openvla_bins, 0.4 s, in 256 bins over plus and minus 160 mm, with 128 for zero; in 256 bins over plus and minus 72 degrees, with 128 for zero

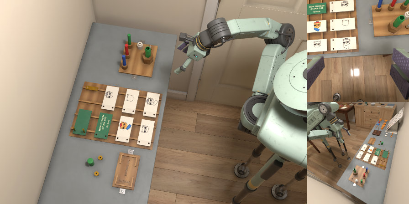R 105 -165 1508, -49 32 81, 24 -85 48, 99. Base. Camera 1579, 2 -44 -90

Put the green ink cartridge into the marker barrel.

84 94 174 128 135 138 87 128 128 128
